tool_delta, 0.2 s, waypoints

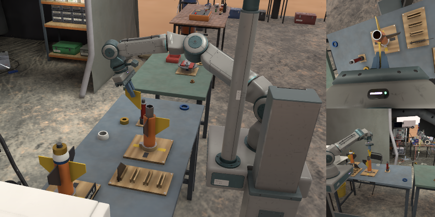R -118 627 1319, 39 92 2, -36 17 -92, 3. Base. Camera 1685, 1 47 88, 100 -3 0

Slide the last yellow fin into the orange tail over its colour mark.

R504490519488504480497
